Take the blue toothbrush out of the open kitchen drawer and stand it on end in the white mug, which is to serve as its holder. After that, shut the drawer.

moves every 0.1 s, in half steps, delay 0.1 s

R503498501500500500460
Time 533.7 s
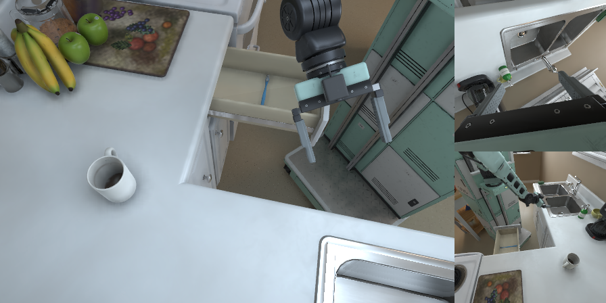C564 R546612302530549418594469515110e524514399

R500504512501502502460
R496514530505502504460
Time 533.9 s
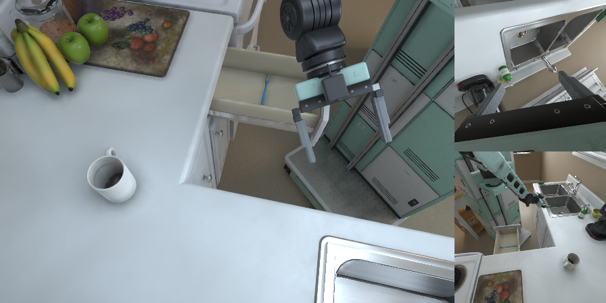C564 R545612302529549418594469515110e525514399

R490526559508504507460
R486536584510508510468
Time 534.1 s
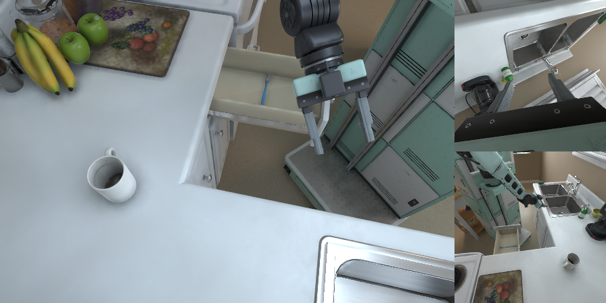C564 R544614306528551419595470514070e525514401

R479546601514510513500
R478548607516508512500
